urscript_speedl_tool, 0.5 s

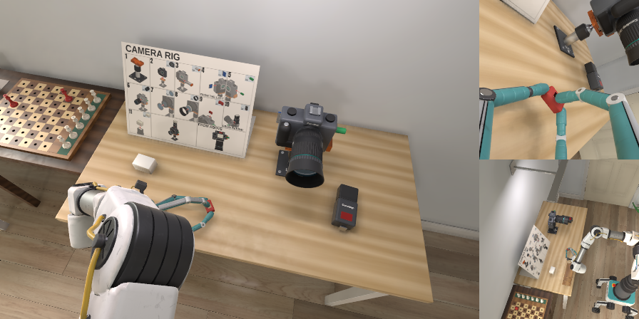R -72 707 287, 87 35 35, 49 -47 -74, 19, tips 0 -23 199, 0 1 193, -19 15 200. Base. Camera 767, 2 85 53, 100 -2 0

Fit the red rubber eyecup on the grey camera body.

speedl(in_tool([0.091, 0.054, -0.039, 0.00, 0.00, 0.00]), a=5)
rq_move(248)
set_thumb([0.000, 0.000, 0.000])
set_index([0.000, 0.000, 0.000])
set_middle([0.000, 0.000, 0.000])
set_base([0.000, 0.000, 0.000])
